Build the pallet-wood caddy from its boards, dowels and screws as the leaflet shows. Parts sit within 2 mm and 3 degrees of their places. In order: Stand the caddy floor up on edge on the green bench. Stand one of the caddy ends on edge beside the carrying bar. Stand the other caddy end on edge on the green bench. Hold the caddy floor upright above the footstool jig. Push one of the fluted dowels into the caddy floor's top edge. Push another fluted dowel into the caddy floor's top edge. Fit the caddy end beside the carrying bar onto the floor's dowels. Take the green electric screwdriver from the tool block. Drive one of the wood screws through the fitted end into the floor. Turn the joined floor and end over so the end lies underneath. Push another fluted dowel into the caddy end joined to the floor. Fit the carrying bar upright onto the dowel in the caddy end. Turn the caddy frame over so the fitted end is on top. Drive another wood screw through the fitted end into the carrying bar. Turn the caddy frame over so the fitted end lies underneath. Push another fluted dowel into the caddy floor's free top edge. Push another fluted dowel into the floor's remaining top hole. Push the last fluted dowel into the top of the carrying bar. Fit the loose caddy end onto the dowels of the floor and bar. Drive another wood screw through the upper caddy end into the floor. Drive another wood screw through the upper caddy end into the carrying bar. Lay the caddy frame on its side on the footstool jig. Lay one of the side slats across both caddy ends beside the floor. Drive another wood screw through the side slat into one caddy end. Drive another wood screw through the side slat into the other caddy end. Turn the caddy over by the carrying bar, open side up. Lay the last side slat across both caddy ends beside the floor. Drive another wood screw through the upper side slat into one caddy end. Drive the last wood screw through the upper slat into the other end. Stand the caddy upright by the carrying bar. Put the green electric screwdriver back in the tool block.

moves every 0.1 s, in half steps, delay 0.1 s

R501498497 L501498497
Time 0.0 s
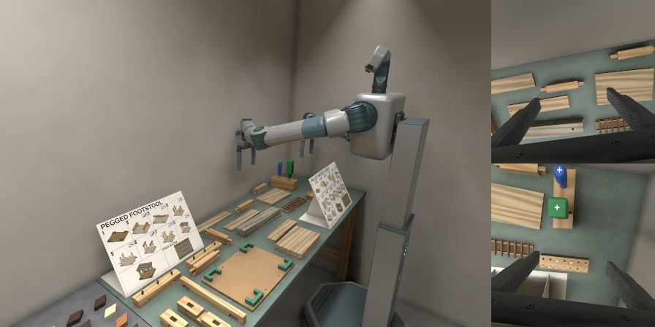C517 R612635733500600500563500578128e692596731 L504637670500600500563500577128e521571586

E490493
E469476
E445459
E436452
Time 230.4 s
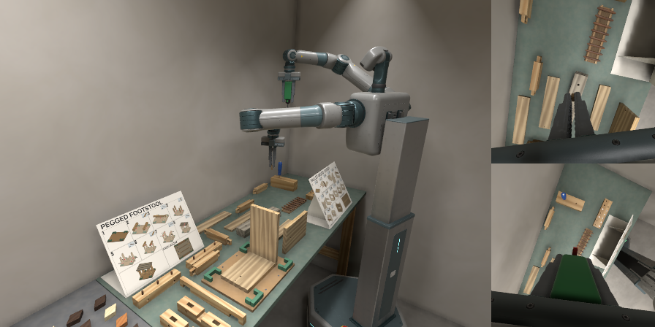C517 R567538693501600501592499462042e650482708 L540626639500600500596500473006e508545562

hold
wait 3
R506496499 L507498500
hold
hold
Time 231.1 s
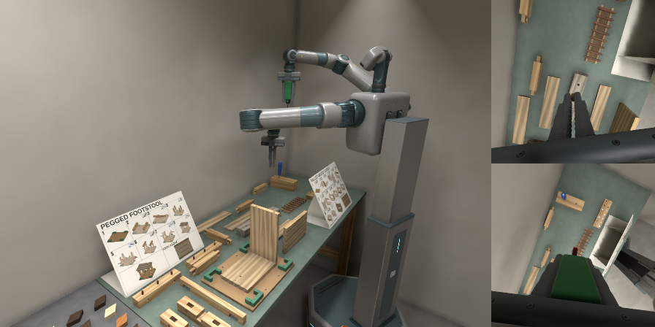C517 R567538692501600501592499462042e650482708 L540626639500600500596500473006e508545562

hold
hold
B496503503
B488509508
B479516514
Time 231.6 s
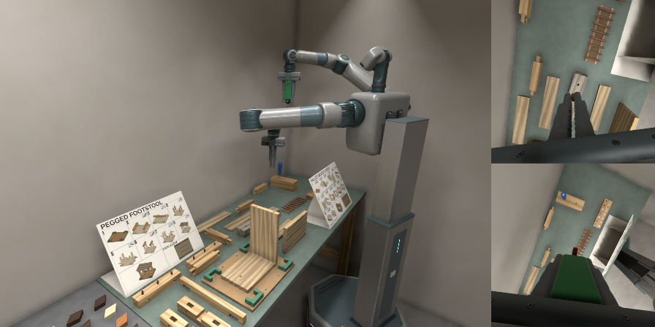C517 R566538692501600500593499462042e649481707 L540626639500600500596500473006e508545561

L500496488 B471522519
L502496487503500499500 B463527524
L501496491 B457531528
B452534532
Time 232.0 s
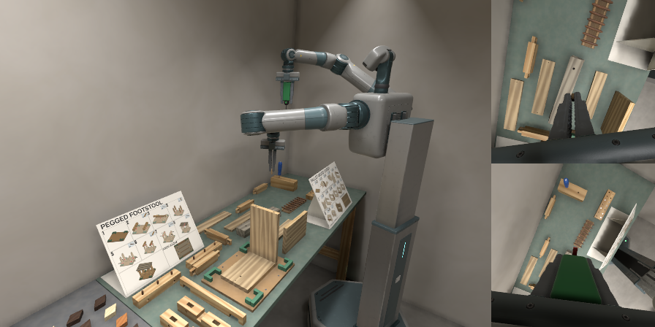C517 R561538672501600500595499467042e643481691 L537626617500600500598500478006e509545537

B448537535
B446539536
B445539536
B445539536
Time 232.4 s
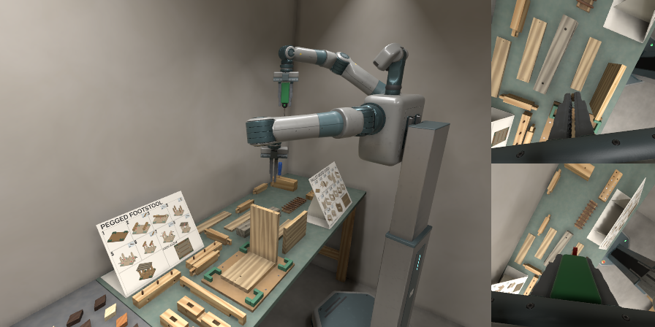C517 R553538632501600501597499477042e633481661 L535626576501600500599500488006e515545494

B447538536
B450536533
B455532530
B461528526
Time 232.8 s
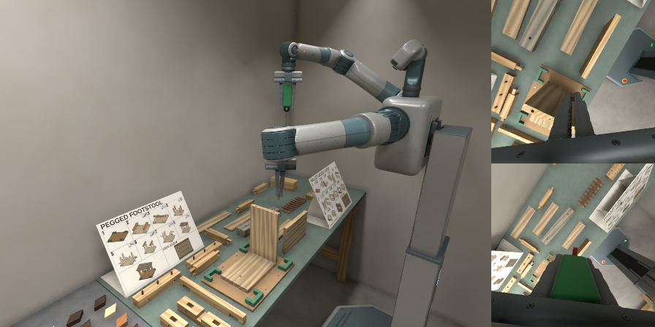C517 R550538591501600501599499487042e626481628 L538626533500600501600500499006e527545450

B468523522
B476518516
B485512511
B493505505
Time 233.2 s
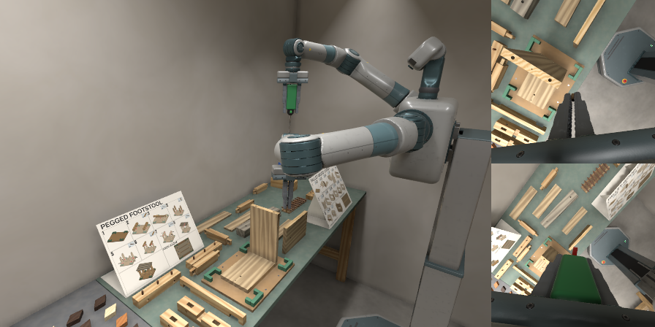C517 R550538563500600501600500494042e623482606 L542626505500600501600500506006e537545421

hold
hold
hold
hold
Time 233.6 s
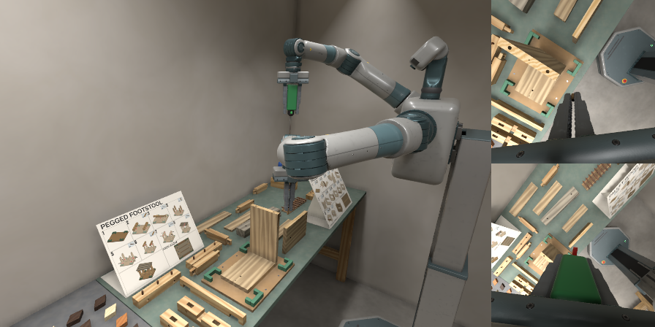C517 R550538563501600501600499495042e623482605 L542626504500600500600500506006e537545420

hold
hold
hold
hold
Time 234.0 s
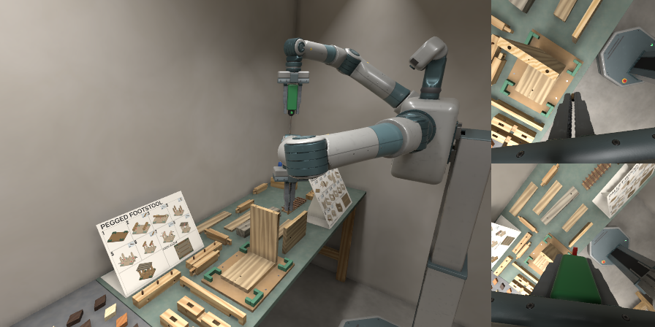C517 R550538562501600501600500495042e623481605 L543626503500600500600500506006e538545419

hold
R505496503
hold
hold
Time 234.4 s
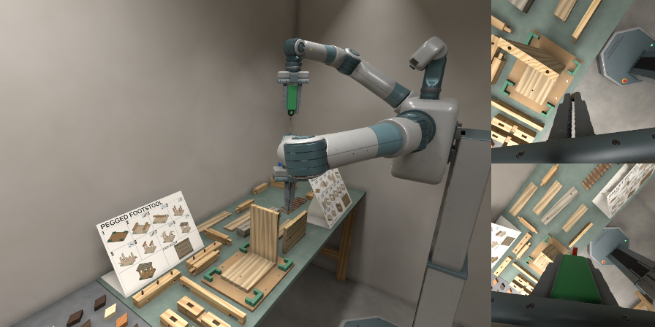C517 R550538563501600501600499495042e623482605 L543626504500600500600500506006e537545420

R506496498 L494506492500496500500
L480516485500488500500
L457532475500478500500
L439544464498470501500
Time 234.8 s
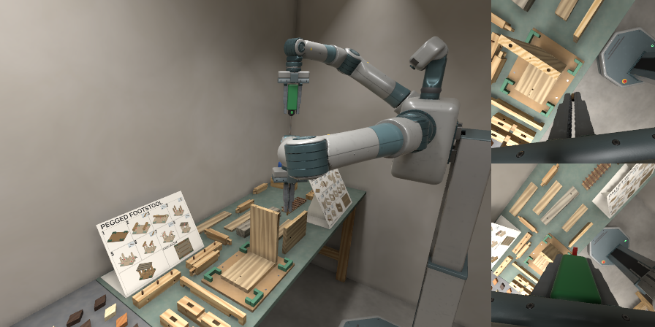C517 R550538562500600501600500495042e623481605 L540628502501600500599499510006e539546418

L424552461498464501500
L416556461498460501500
L413556469498456501500
L412558475498456501500
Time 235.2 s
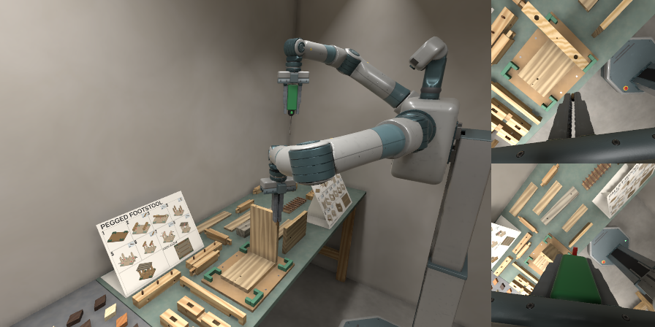C517 R550538562501600501600500495042e623482605 L527637495501600499595499532006e541548415

R504496502 L415562482497458500500
L420568489497458500500
L425576492498460501500e479524542
L429586494500460503500
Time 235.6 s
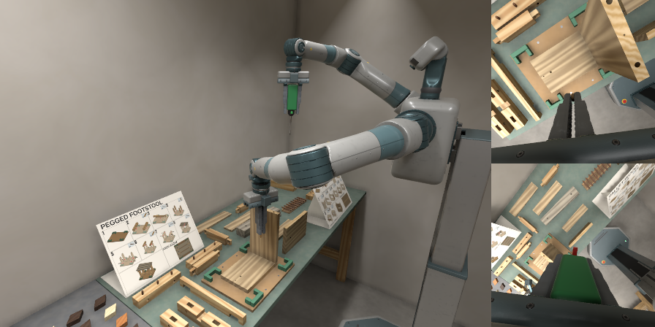C517 R550538563500600501600500495042e623482605 L512649492503600498583498555006e538552420

L434594493501462504500
L441600493502464506500
L451602493502468506500
L462600494502472506500
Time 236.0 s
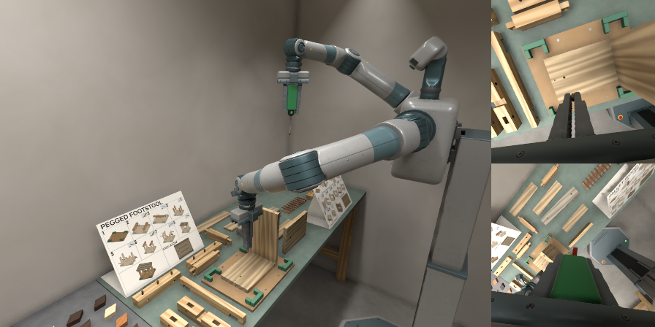C517 R550538563501600501600500495042e623481605 L501663491502600499571499571006e536557425

L476592498501482504500
L487578500501490504500e492540539
L497558500
L503538500
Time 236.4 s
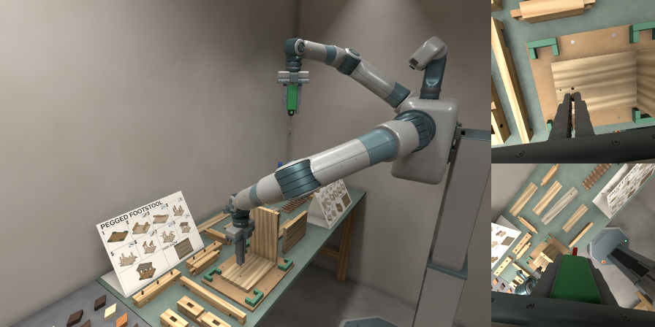C517 R550538562501600501600499495042e623482605 L495682490500600500561500580006e535566432

L503518500
hold
hold
hold
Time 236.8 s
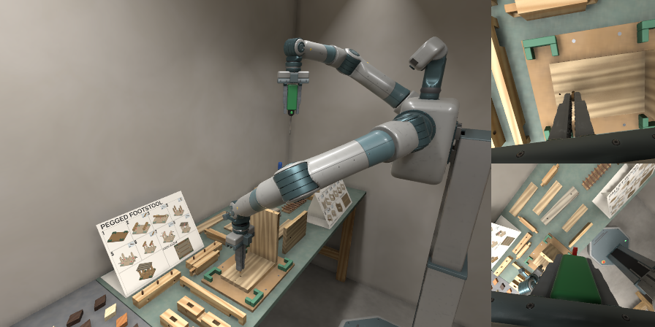C517 R550538562501600501600500495042e623482605 L495686490500600500560500580006e535568433

L504500502
L504504502
L504510502
L504514499
L504516499500500500500
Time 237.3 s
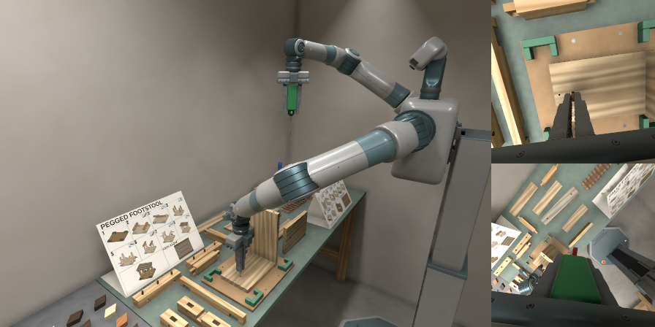C517 R550538563501600501600499495042e623482605 L495687490500600500561500580006e535569434

L503516500
L503514500
L503514500
L504510502
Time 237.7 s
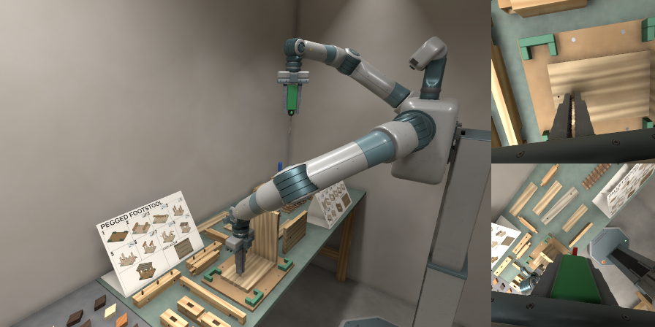C517 R550538562501600501600499495042e623482605 L495690490500600500560500580006e535570435

L504510502
hold
L503508500
L503508500
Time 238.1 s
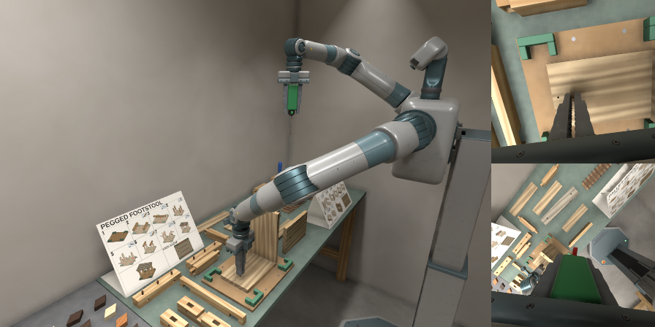C517 R550538562500600501600500495042e623482605 L495691490500600500560500580006e535571436

hold
hold
hold
L504502502500500500510
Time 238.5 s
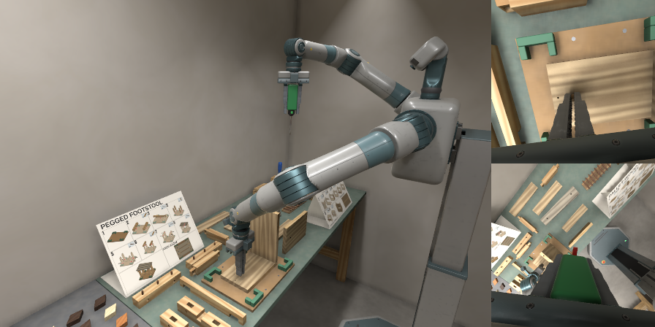C517 R550538562500600501600500495042e623482605 L495692490500600500560500580006e535571436

L504500502
L503494500
L503486500
L504476499
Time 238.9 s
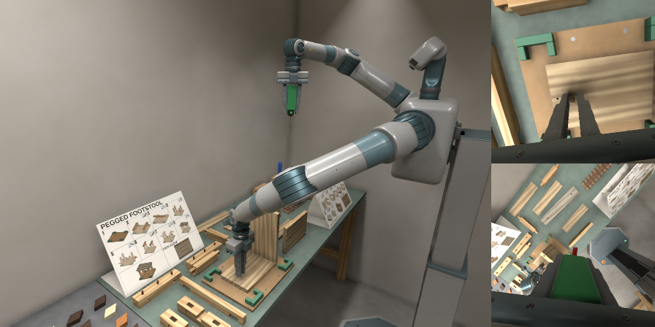C517 R549538563501600501600499495042e623482605 L495692490500600500560500580016e535571436

L503470500
L503470500
L503478500
L503486500
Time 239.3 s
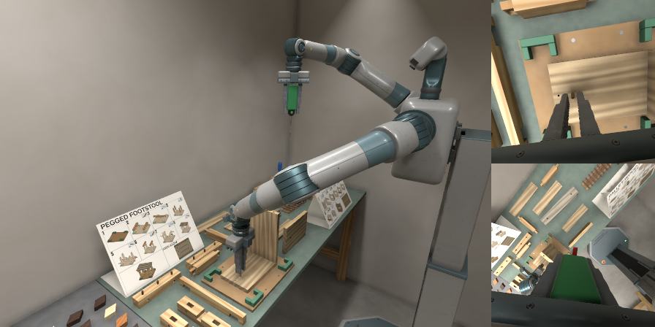C517 R550538562500600501600500495042e623482605 L495687490500600500560500580016e535569434

hold
hold
L504496499500500500484
hold
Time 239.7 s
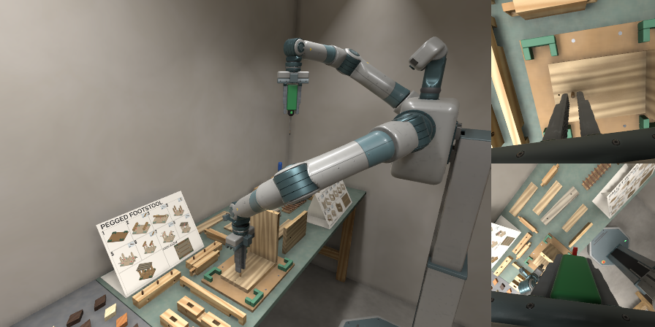C517 R550538562501600501600499495042e623482605 L495687490500600500560500580007e535569433

L503498500
L503498500
hold
L503502500
L503508500
L503516500
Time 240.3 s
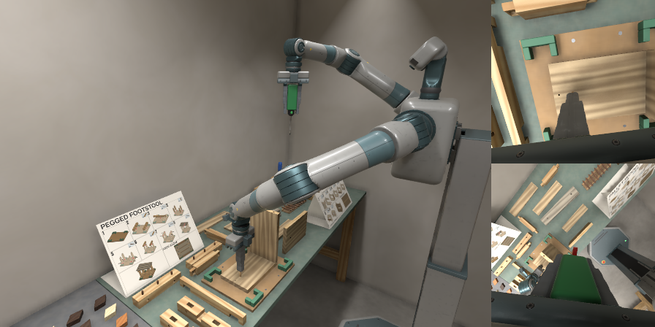C517 R550538562501600501600499495042e623482605 L495687490500600500560500580000e535569434

L503522500
L503524500
L503524500
L504528499
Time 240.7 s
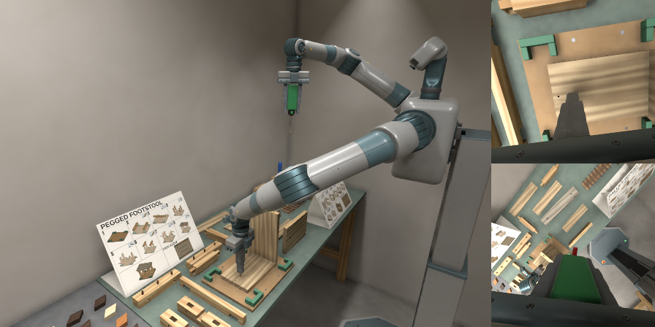C517 R550538562500600501600500495042e623482605 L495689490500600500560500580000e535570435

L504526499
L504524499
hold
hold
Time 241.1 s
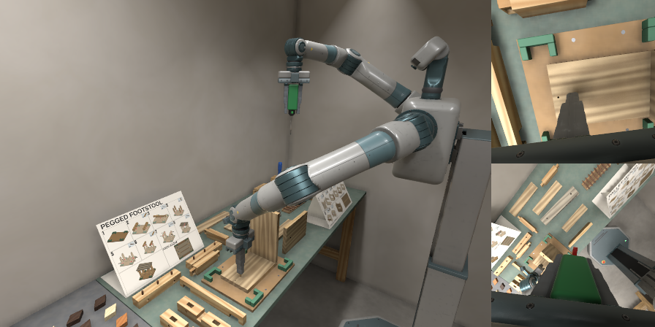C517 R551538562500600501600500495042e623482604 L495690490500600500560500580000e535571436

L504516499e499504508
L504504499e496500508
L503482500e496486498
L498458507
L484434525500500503500
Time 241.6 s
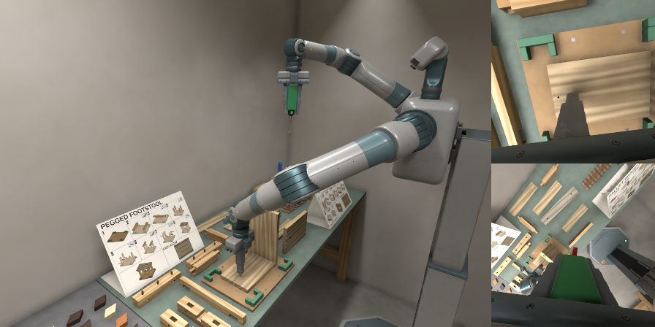C517 R549539563501600501600499495042e623482605 L495690491500600500561500580000e534569435

L473424547499500506500
L459430568499500506500
L448438586499500506500
L444446597501498507500
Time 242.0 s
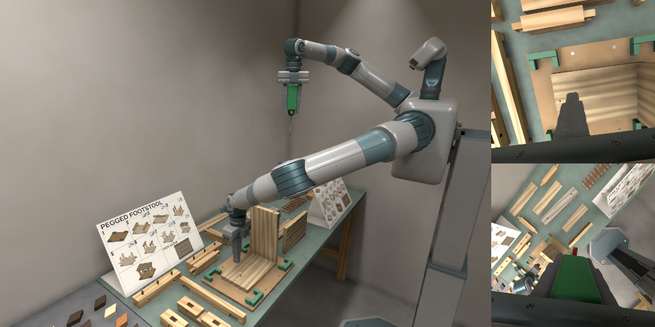C517 R550538562500600501600500495042e623482605 L489678499498600500561502580000e531566440

L448448602501498507500e476492590
L457448604502496509500
L469448610502494509500
L483448615503490510500
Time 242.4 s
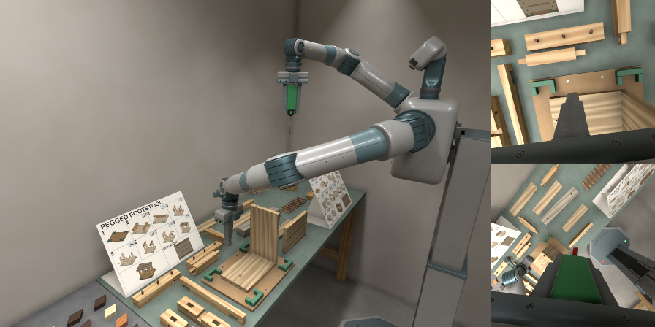C517 R549538563501600501600499495042e623481605 L479669516494600500559504581000e528564455

L495452621505488509500
L511456621505486509500
L522464620505484506500e495496591
L537470619505482506500e498494588
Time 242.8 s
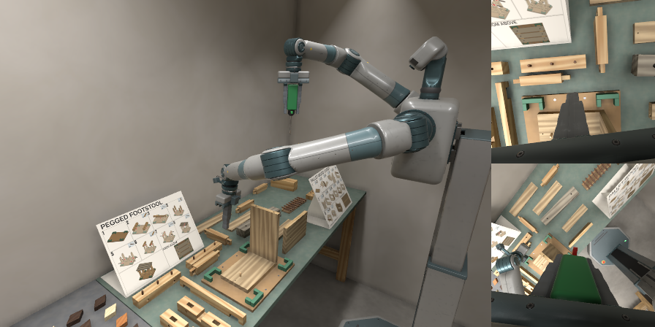C517 R550538562500600501600500495042e623481605 L478662534489599501554505584000e526563465

L546476614507480505540e501498583
L559482608505478503540e506504576
L566486604507476502540e506504579
L575492599506474501540e511510575
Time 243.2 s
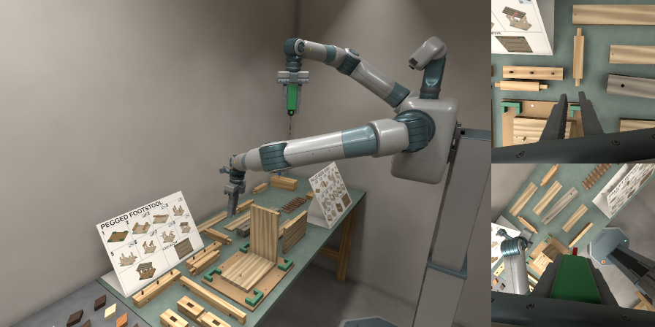C517 R550538563501600501600499495042e623481605 L486658557486599503541503591047e526562482

L578498594506472501500e513514576
L585504589506470501500e516520576
L588508586506468501500e519520574
L591510581506464501500e522522574
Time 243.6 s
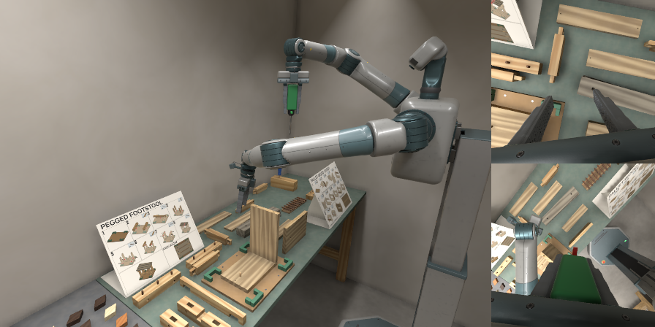C517 R550538563501600501600499495042e623481605 L497658572485599504528501596077e528564491

L592514575506462501500e525524572
L590516567506460498500e526526566
L587520556506458498500
L581520546506456498500
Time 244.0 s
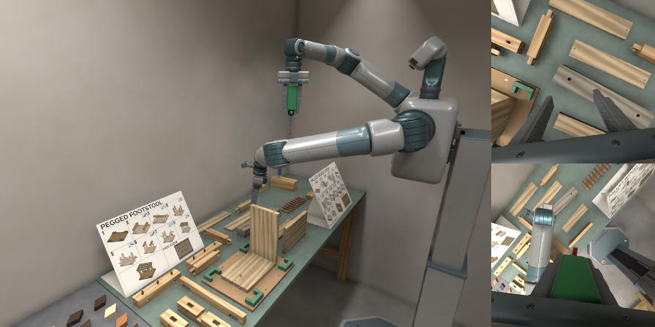C517 R550538563501600501600499495042e623481605 L514661586484599503502497600077e532568505

L575520538506456498500
L568520528505458496500
L563522519505458493500
L558522513505458493500
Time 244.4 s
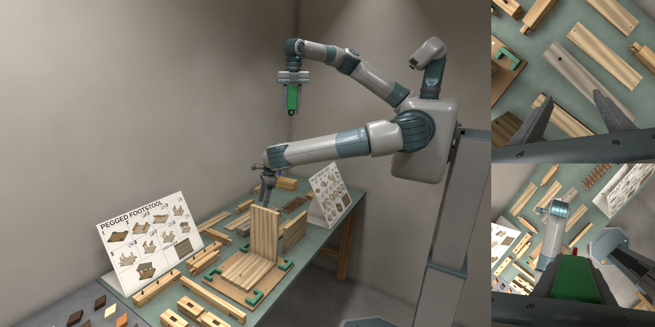C517 R550538562501600501600499495042e623481604 L525665592485599502479495598077e535572509

L556522507503458495500e516524518
L555520503503458495500e514522512
L556520497502458493500e513524507
L558522493504458492500e512528499
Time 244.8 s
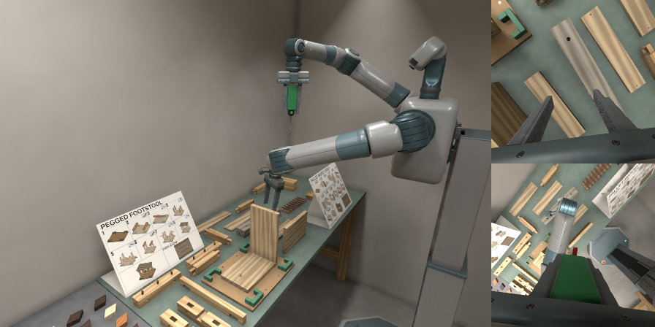C517 R550538562501600501600499495042e623481604 L535669594488599501455493589077e538576512

L560522489503458490500
L562522485501460489500
L562524482500460487500
L556530484501466489500
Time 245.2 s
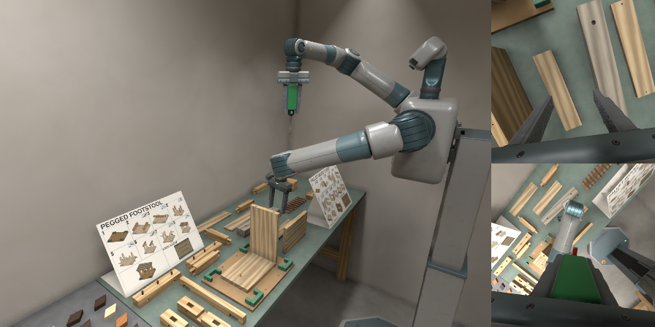C517 R550538562501600501600499495042e623481604 L546674592495600500431496572077e540583511

L547542486500472490500
L531554491501482494500
L519562495500490497500
L509556498e519528508
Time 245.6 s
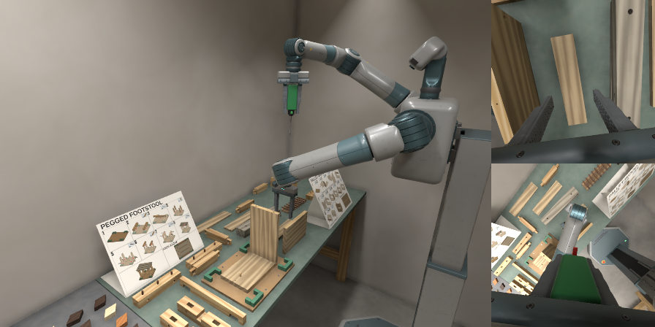C517 R550538562501600501600500495042e623481604 L553681590500600500420500561077e543590509

L504542499
L502522499
hold
hold
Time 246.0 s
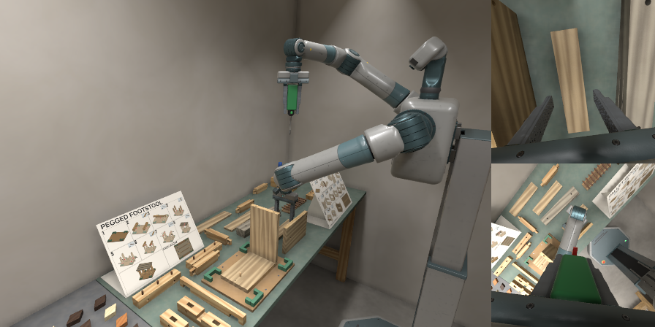C517 R550538563501600501600499495042e623481604 L553689590500600500420500560077e545592510

hold
L503506500
L502514499
L502530499
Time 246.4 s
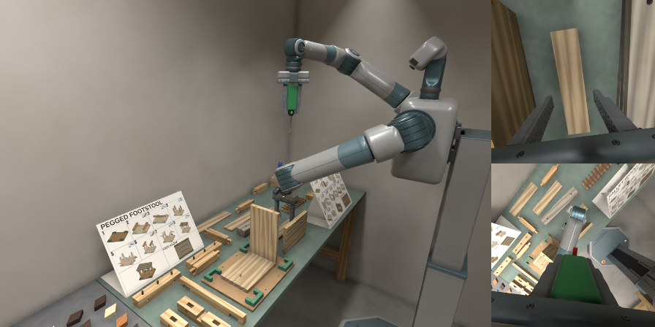C517 R550538562501600501600500495042e623481604 L553690590500600500420500560077e545593510

L502540499
L502544499
L503540498
L502532499
